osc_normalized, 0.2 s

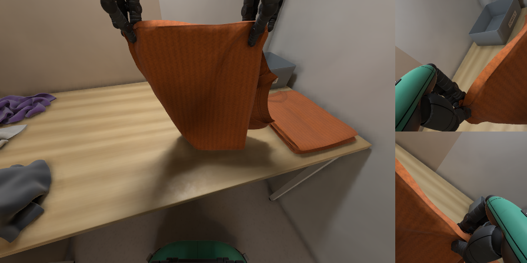R 500 -101 339, 13 4 -99, 96 25 14, 2, tips 14 34 124, 21 51 126, 4 52 127, -13 49 122, -27 49 110. L 507 125 342, 14 -6 -99, -91 39 -15, 0, tips 15 -37 124, 21 -52 126, 4 -50 127, -13 -47 122, -27 -49 109. Base. Head 0 34. Camera 187 0 403, 67 0 -74, 0 -100 0

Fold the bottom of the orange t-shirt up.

[0.000, 0.000, 0.000, 0.000, 0.000, 0.000, 1.00, 0.000, 0.000, 0.000, 0.000, 0.000, 0.000, 0.000, 0.000, 0.000, 0.000, 0.000, 0.000, 0.000, 0.000, 0.000, 0.000, 0.000, 0.000, 0.000, 0.000, 0.000, 1.00, 0.000, 0.000, 0.000, 0.000, 0.000, 0.000, 0.000, 0.000, 0.000, 0.000, 0.000, 0.000, 0.000, 0.000, 0.000, -0.051, 0.093, -0.152, 0.000, 0.000]
